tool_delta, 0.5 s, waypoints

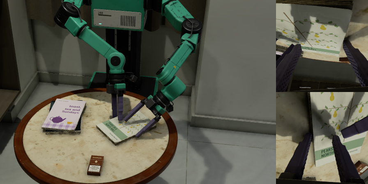R -52 971 1319, 4 90 -43, 47 -40 -79, 40. L 11 969 1254, -70 66 -27, 53 23 -82, 80. Camera 1465, 2 54 84, 100 -3 0

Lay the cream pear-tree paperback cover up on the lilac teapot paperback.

R497520476500500500499 L480484483501500500500
